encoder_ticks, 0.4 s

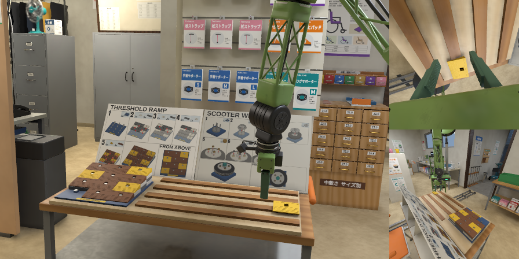R joints -1 35 136 -75 11 47, 636 -30 80, 10 -18 -98, 47 -86 21, 66. Torso joints 586. Base. Camera 48 969 478, 65 -74 -19, -75 -67 3
2031,2448,3597,1196,2174,2581,66,586,0,0,2048

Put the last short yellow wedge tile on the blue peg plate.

2073,2440,3665,847,2171,2897,66,586,0,0,2048
